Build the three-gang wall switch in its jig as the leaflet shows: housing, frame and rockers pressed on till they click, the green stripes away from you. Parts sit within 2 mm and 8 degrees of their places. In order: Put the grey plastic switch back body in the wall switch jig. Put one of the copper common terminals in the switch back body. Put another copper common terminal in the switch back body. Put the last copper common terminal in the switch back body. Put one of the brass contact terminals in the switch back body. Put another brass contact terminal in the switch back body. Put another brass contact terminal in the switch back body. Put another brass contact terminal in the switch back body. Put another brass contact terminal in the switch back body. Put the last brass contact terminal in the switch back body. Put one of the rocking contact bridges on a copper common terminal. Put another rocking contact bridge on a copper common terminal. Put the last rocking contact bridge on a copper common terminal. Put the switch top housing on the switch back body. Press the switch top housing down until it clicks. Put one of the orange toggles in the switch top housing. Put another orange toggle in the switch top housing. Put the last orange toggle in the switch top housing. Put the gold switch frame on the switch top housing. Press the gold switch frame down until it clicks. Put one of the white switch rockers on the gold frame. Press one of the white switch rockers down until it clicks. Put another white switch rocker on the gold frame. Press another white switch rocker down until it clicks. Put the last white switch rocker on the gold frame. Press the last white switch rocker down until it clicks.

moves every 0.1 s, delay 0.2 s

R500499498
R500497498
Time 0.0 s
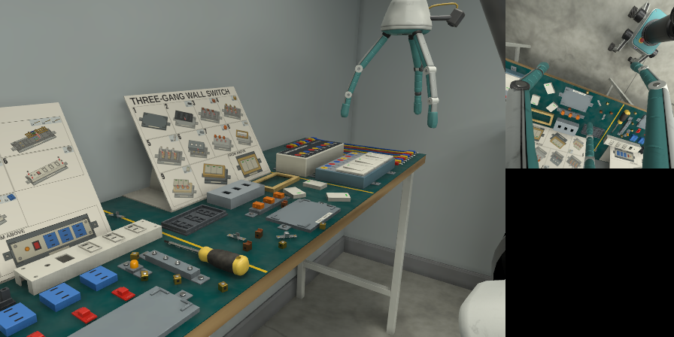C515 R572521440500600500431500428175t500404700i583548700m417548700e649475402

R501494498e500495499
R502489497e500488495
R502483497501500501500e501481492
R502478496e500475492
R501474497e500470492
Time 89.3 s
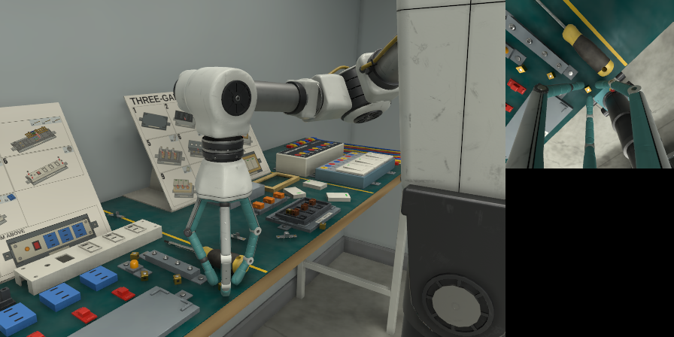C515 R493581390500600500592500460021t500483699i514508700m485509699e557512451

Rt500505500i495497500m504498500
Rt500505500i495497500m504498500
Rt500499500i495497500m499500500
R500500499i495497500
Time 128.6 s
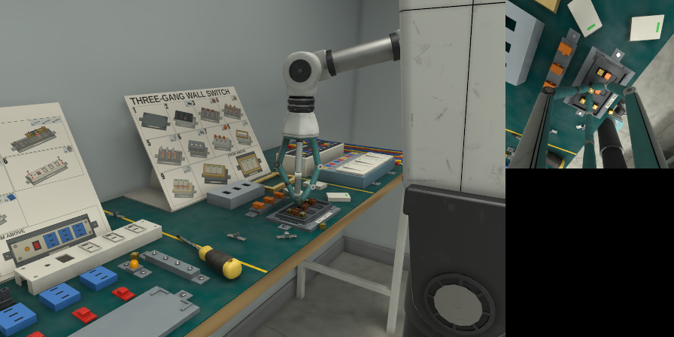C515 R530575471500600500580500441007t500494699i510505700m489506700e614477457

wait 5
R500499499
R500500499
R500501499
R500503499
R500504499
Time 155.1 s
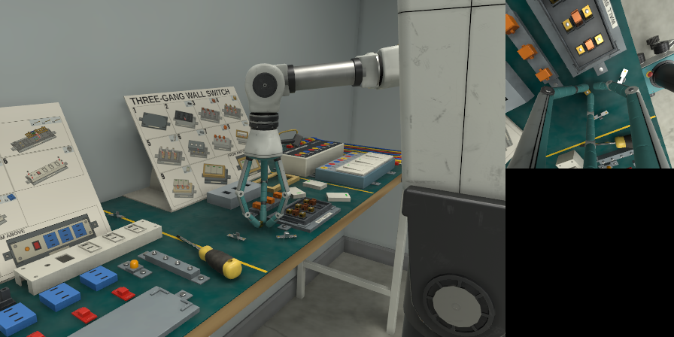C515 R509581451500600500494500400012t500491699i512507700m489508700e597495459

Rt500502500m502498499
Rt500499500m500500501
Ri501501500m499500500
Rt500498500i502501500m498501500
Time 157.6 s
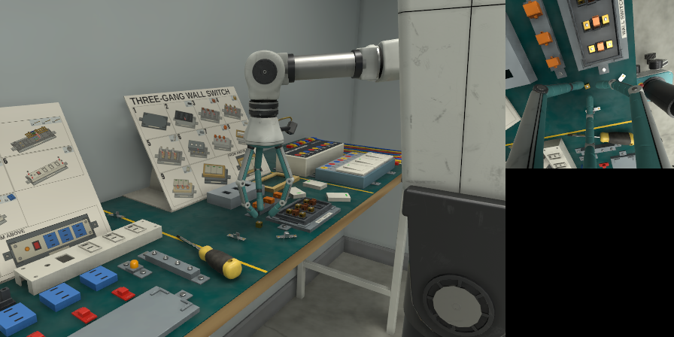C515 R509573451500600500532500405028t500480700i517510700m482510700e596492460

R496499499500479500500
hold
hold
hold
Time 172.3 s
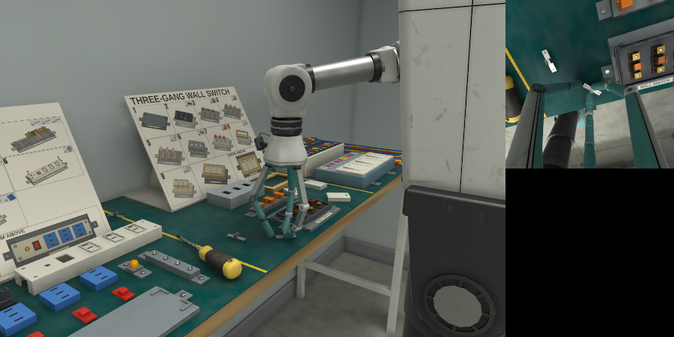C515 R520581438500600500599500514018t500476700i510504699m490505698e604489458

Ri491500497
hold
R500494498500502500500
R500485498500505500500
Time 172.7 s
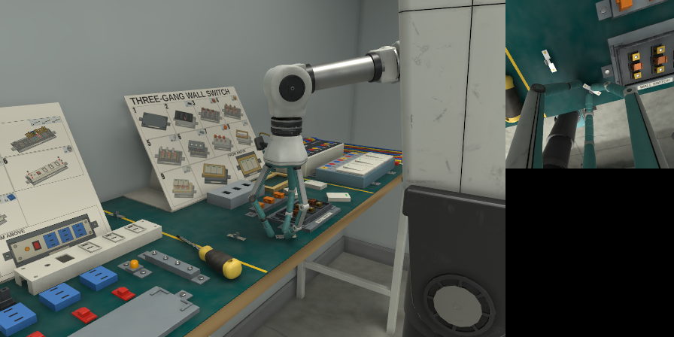C515 R520581438500600500599500514018t500476700i507505698m488505699e604489458

R501476501500510500500
R502471505500516500500
R505473513500522500500i497495499
R508478523500527500500
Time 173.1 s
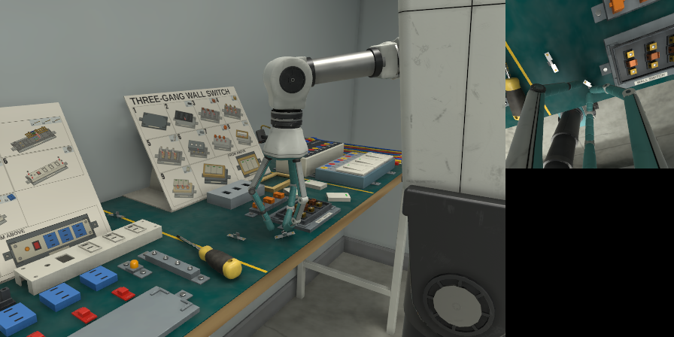C515 R520575438500600500600500504013t500476700i502505697m491504698e605487459

R509485526500525500500
R507492519500517500500
Ri499500500
hold
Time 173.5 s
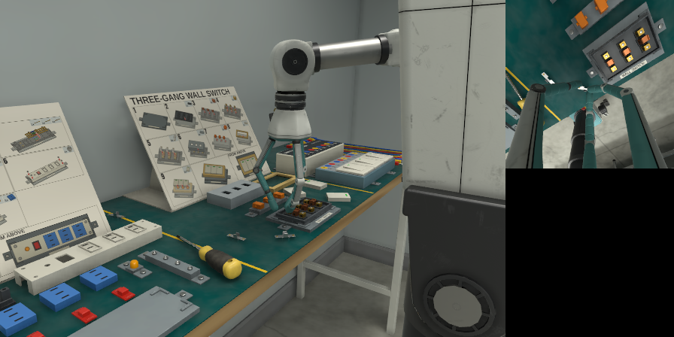C515 R522569446500600500597500477011t500476700i501500696m491504698e609483458

hold
Rt500503500i517511503m490506502
Rt500497500i522513503m485509502
Rt500492500i523513502m482510501
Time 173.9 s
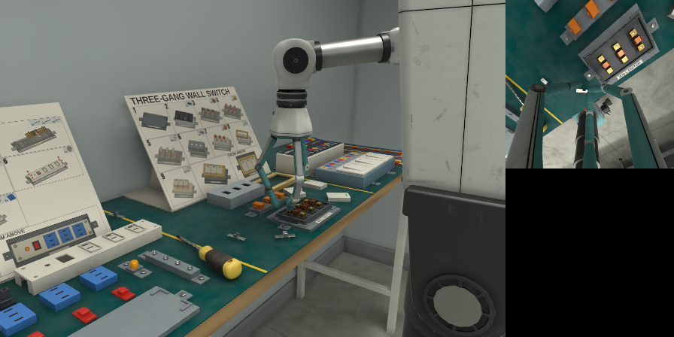C515 R522569447500600500597500475014t500476700i504502697m490505698e609482458

Rt500492500
Rm495503500
hold
hold
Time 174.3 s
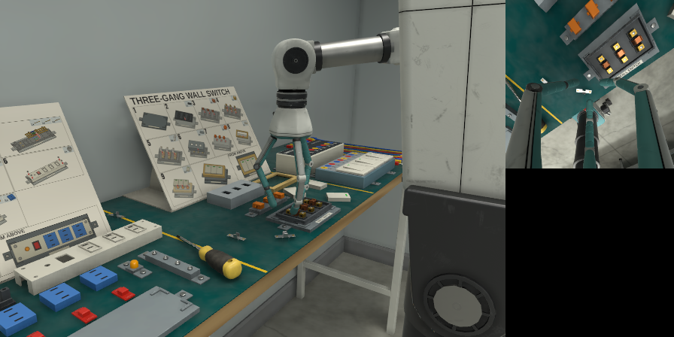C515 R522569446500600500597500475050t500469700i527515699m473516699e609482458

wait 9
R500498490500511500500t500504500i497499500m503498500
R499498482500522500500t500505500i496498500m504498500
R499501476500535500500t500505500i496498500m504498500
R499505477500542500500t500505500i496498500m504498500
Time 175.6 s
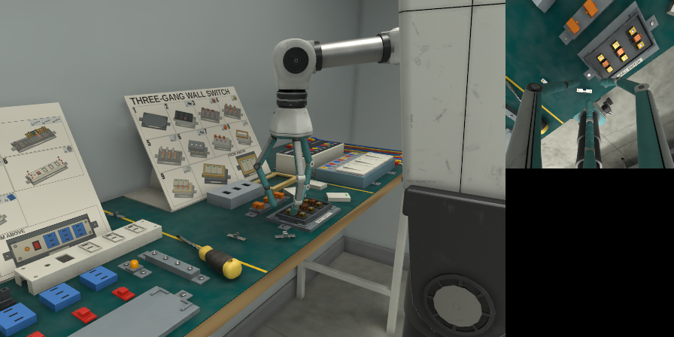C515 R522569444500600500594500465044t500472700i525514699m475514699e609483458

R500509483500541500500t500504500i496498500m504498500
R500510490500533500500t500501500i499499500m502499500
R500508496500521500500t500506498i493496498m507496498
Rt500501500i499499500m501499500
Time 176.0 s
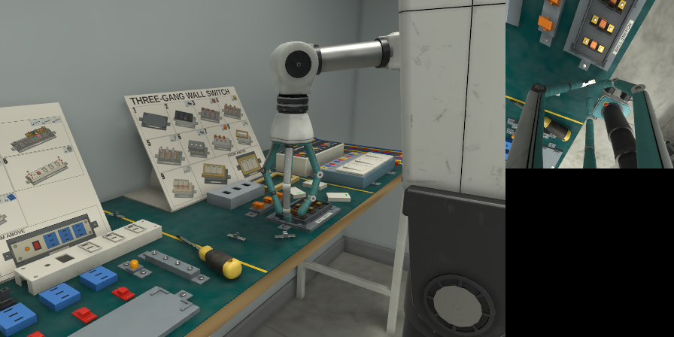C515 R522571438500600500569500428034t500477700i521512699m480512699e608486458

Rt500503499i497498499m504498499
Rt500497501i502501501m498501501
hold
Rt500498501
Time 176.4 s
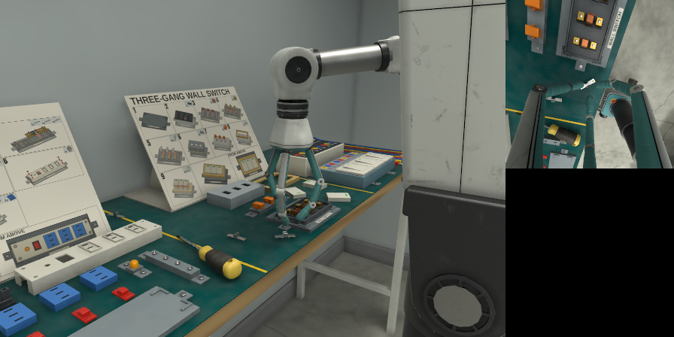C515 R522573438500600500562500422031t500478699i519511699m482511699e608486458

hold
hold
Ri502501500
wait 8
R500505498
R500511498500499500500
R500517498
R500517499
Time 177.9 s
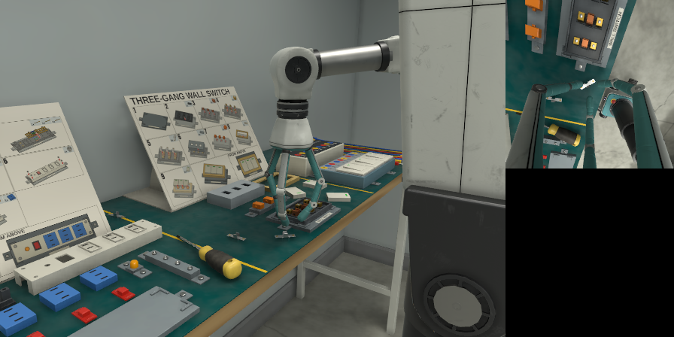C515 R522574438500600500563500422033t500477700i521512699m481511699e607487458

R500514499
R500510499
R500506498
R500502498
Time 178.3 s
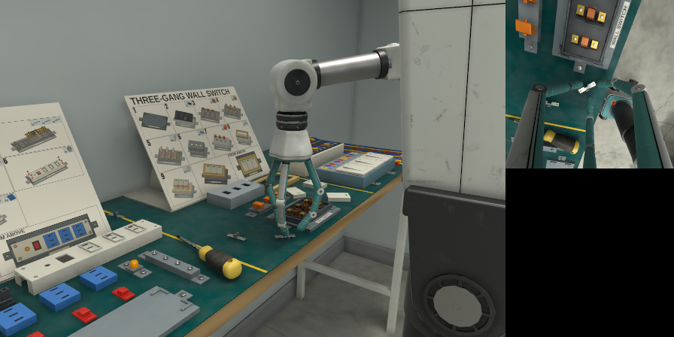C515 R522579439500600500563500423033t500477700i521512699m481511699e607489457

hold
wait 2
Rt500504500m505497499
hold
Rm505497499
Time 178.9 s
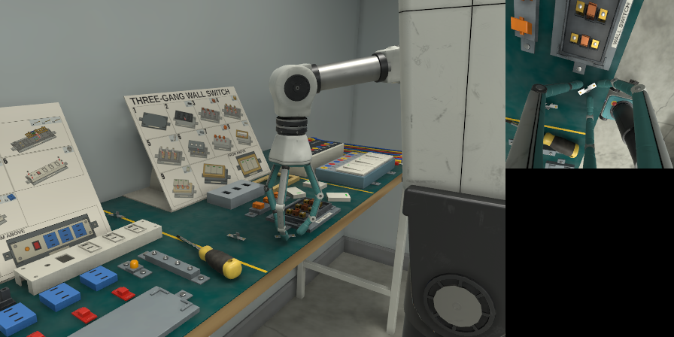C515 R522581438500600500563500423033t500478700i521512699m481511699e607489457

Rt500504500m505497499
Rt500504500m505497499
Rt500504500
Rt500505500m504497500
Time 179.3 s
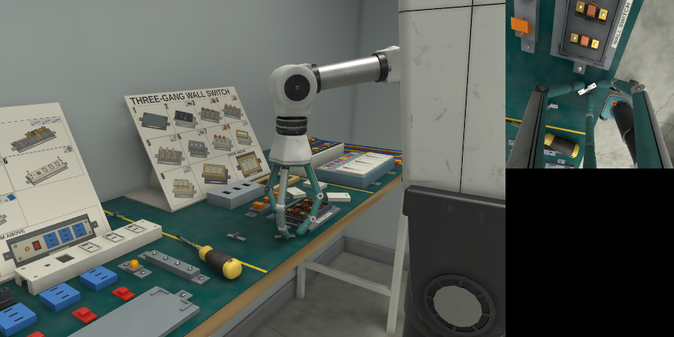C515 R522581438500600500563500423024t500483700i521512699m488507698e607489457

Rt500505500m504498500
Rt500505499m504497499
Rt500507498m505497498
Rt500508497m506495498
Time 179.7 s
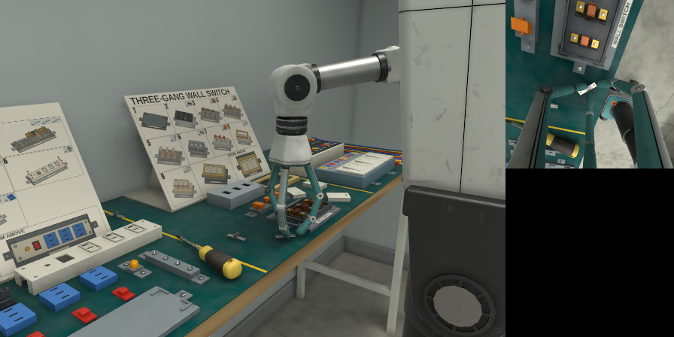C515 R522580438500600500563500423018t500488700i521512699m492506698e607489457

Rt500508497
Rt500508497m504492497
Rt500507498m504491497
R500495499t500506499
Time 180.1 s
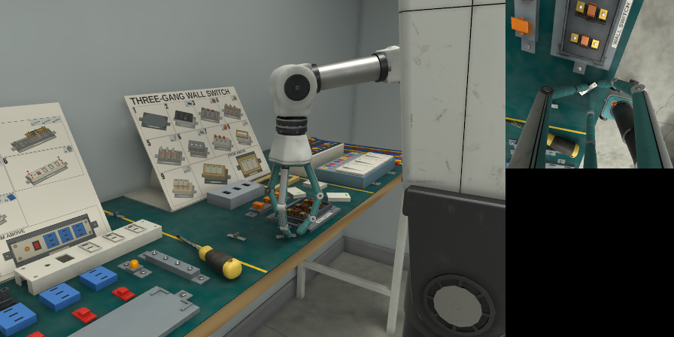C515 R522580438500600500563500423017t500490699i521512699m493507698e607489457

R500486499500502500500
R501477501500507500500
R502471505500514500500t500506499m506497499
R504472512500521500500m507497498
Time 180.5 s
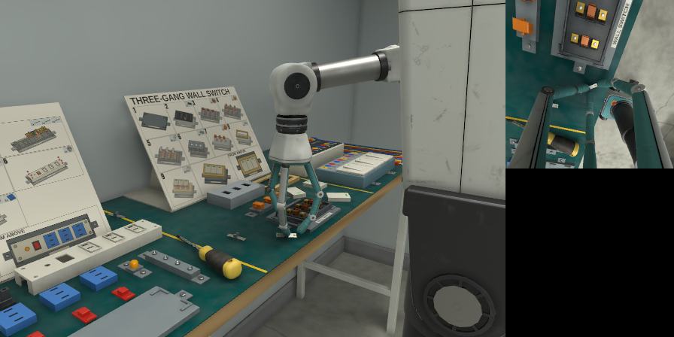C515 R522577439500600500561500421015t500492699i521512699m491504698e607488458

R508477521500528500500t500507498
R511485530500532500500t500508497
R514492537500535500500t500508497m505493497
R514498538500534500500t500508497m504491497
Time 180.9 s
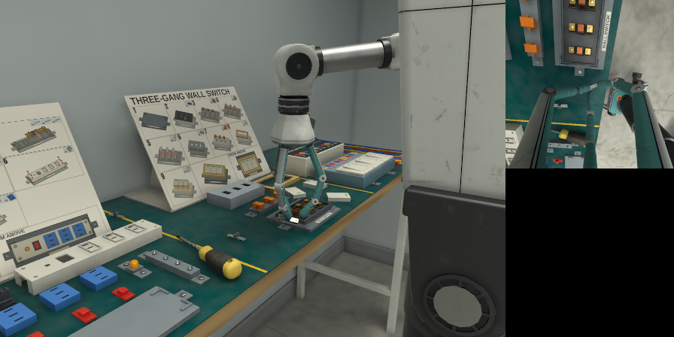C515 R524570443500600500541500409014t500495699i521512699m492507699e611483457

R513502536501532500500
R509506526501526500500
R506509515501519500500
R502509506500512500500
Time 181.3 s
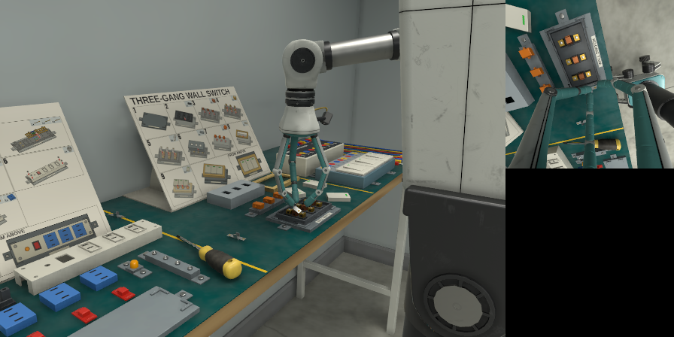C515 R528569456500600500503500400012t500499697i521512699m488505699e616479456

R501505501
Rt500497501
hold
hold
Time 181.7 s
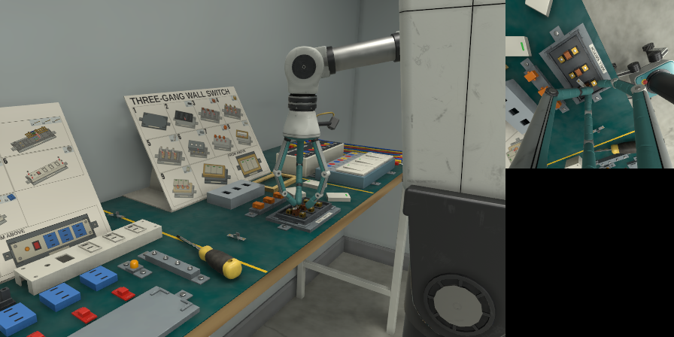C515 R529572459500600500489500401011t500502696i521512699m491502698e616479456

Rt500499501
Rt500490502i491495500m498506501
Rt500482502i496498500m493509501
R500498499t500478502i502502500m488511501
Rt500480501i511507501m485510501
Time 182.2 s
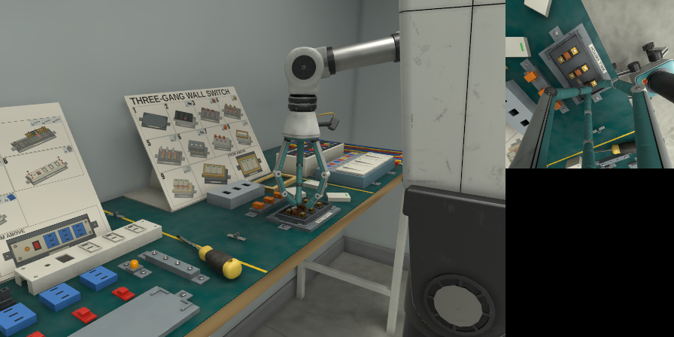C515 R529572459500600500489500401012t500493698i517510699m490503698e616479456

Rt500487500i510506500m489507500
hold
hold
Ri501500500
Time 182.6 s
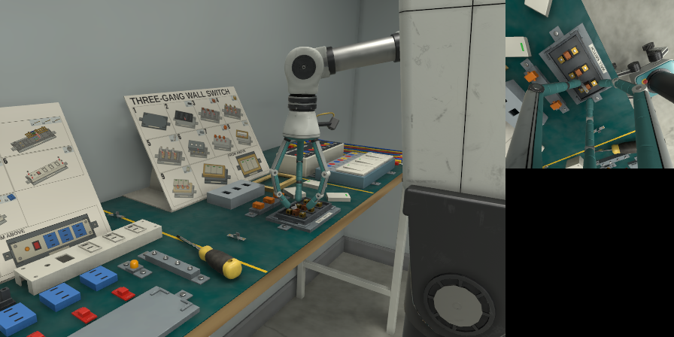C515 R529572459500600500489500401047t500469700i526515700m474515699e616479456

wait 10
R500498501498496501500t500503500i497499500m502499500
R500497503495490502500i495497499m504497499
R500497506492483503500t500501500i499499500m501499500
R500497508490478505500t500503500i497498500m503498500
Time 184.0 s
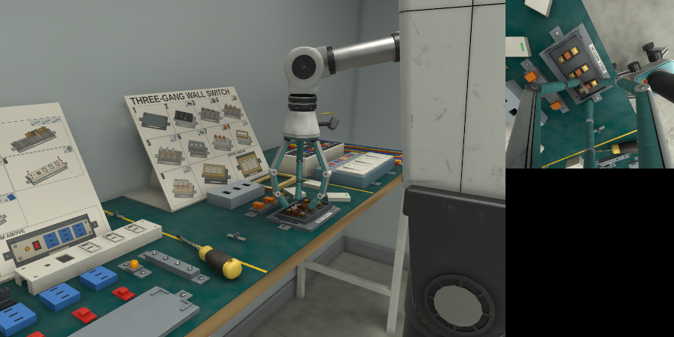C515 R529572459499600499491499400047t500470699i526515699m474515699e616479456

R500497510488474507500t500501500i501501501m500500501
R500497511487471509500
R500497510486469512500t500499500i501501500
R499498509486469513500
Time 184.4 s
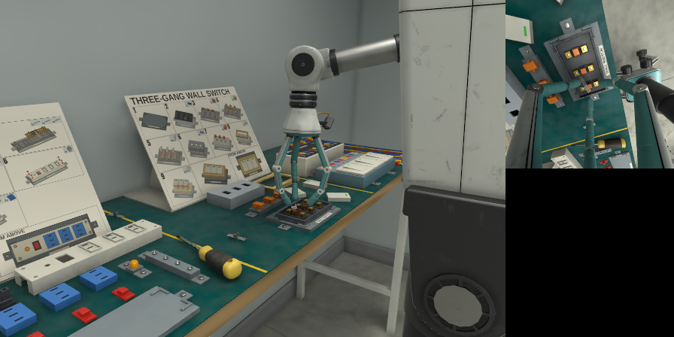C515 R529571462496599486517487402042t500473699i524514699m476513699e617478456

R500498508488471514500
R500498506489474514500
R500499504492478512500
R500499503493483510500
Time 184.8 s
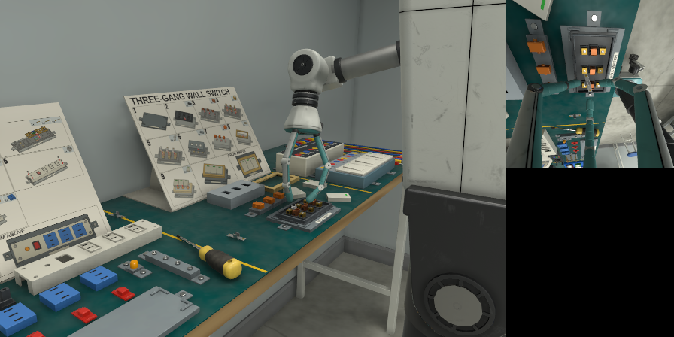C515 R528571464490594468552477417043t500472699i524514699m476514700e616480456

hold
R500499500498495503500
hold
hold
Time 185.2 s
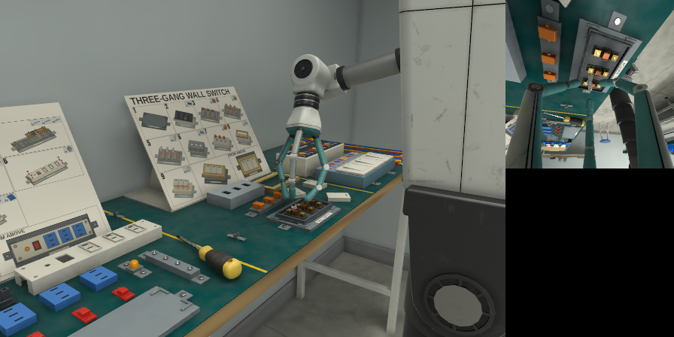C515 R528571465487590458568478430043t500472699i524514699m476514700e615482456

hold
Rt500503501i497498501
hold
R500498499t500504500i496498500
Rt500506500i495497500
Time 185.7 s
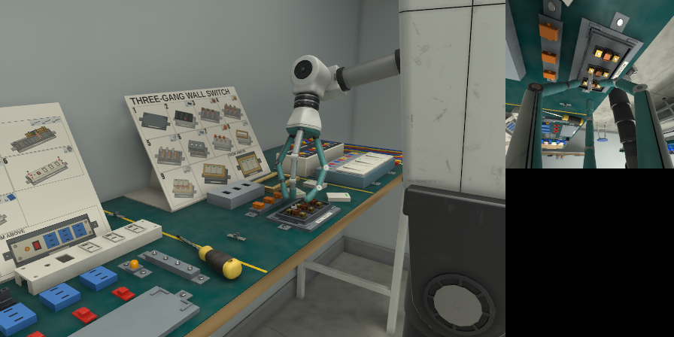C515 R528571465487590458569478431041t500473700i523513700m476514700e615483456

Ri495497500
Rt500505500i495497500
hold
hold
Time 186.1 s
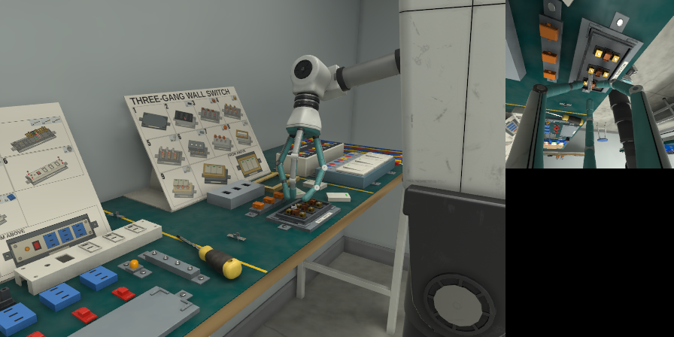C515 R528571465487590458569478431033t500480700i517510700m476514700e615483456

Rt500501500
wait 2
R500501497501501500500
R500503496
R500504496500502500500
R500505496500502500500
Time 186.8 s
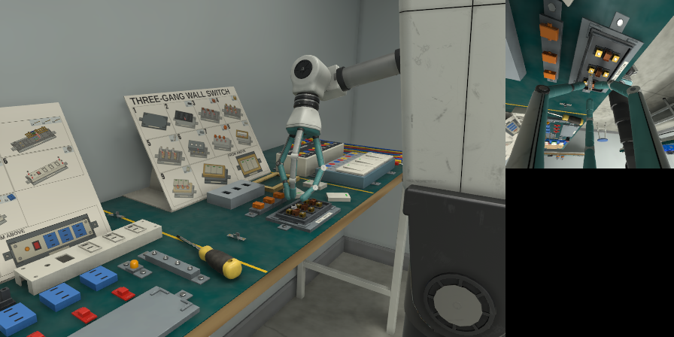C515 R528571465487590458569478431029t500482700i515509700m476514700e615482456

R500505496500502500500
R500505495500502500500
R500505495500502500500
R500504496
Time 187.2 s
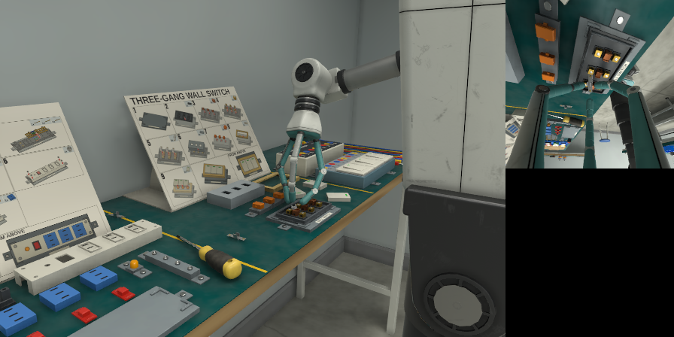C515 R528573464486590459567478429029t500482700i515509700m476514700e616483455

R500503497
hold
hold
hold
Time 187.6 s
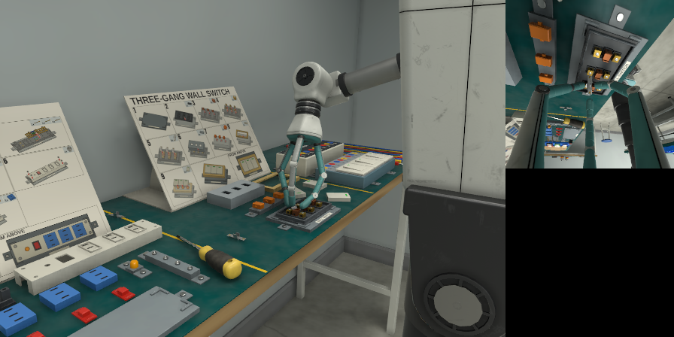C515 R528575463485590459566478428029t500482700i515509700m476514700e616483455

Rt500504500i497498501
Rt500505500i493496498
Rt500505500i493496498
Rt500506499i493496497
Rt500507499i493496498
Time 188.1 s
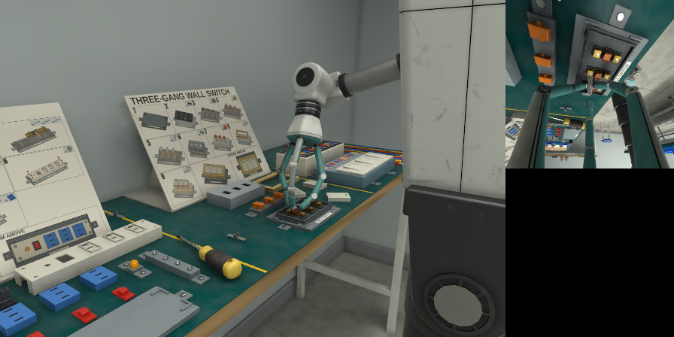C515 R528575463485590459566478428023t500486700i511506699m476514700e616483455

Rt500508498i493495497
Rt500508498i494495497
Rt500508497i495493497
Rt500508497i496491497
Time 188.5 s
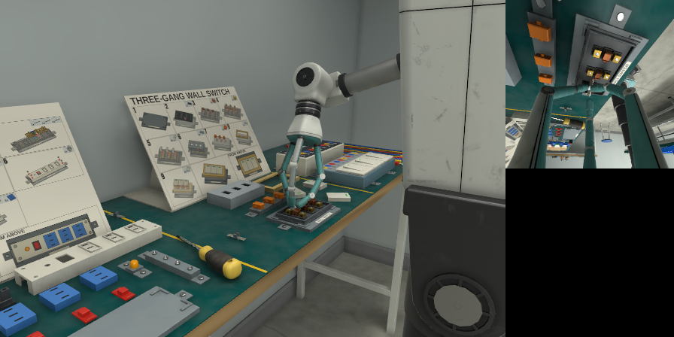C515 R528575463485590459566478428017t500491699i505505698m476514700e616483455

Rt500508497i496491497
hold
hold
hold
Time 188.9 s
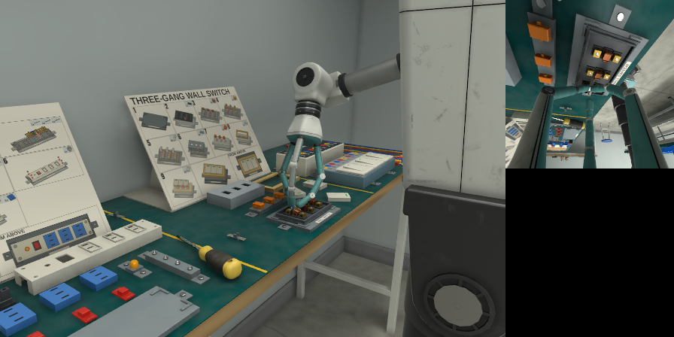C515 R528575463485590459566478428016t500493699i505506698m476514700e616483455

hold
hold
hold
hold
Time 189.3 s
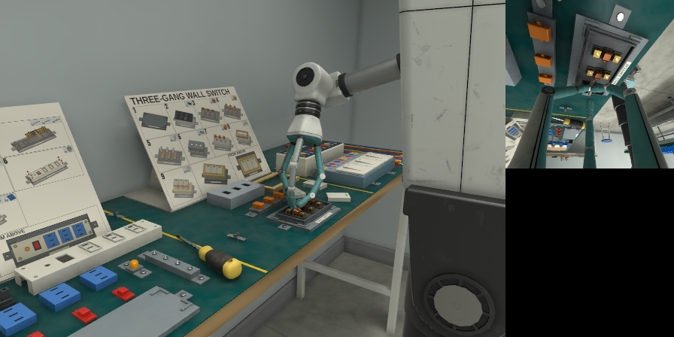C515 R528575463485590459566478428016t500493699i505506698m476514700e616483455

hold
hold
hold
hold
hold
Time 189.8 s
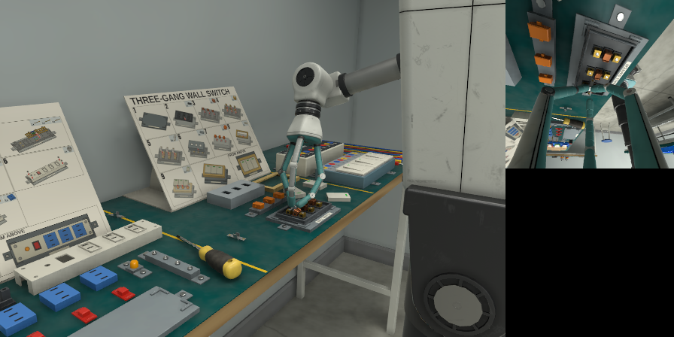C515 R528575463485590459566478428016t500493699i505506698m476514700e616483455

hold
hold
hold
hold
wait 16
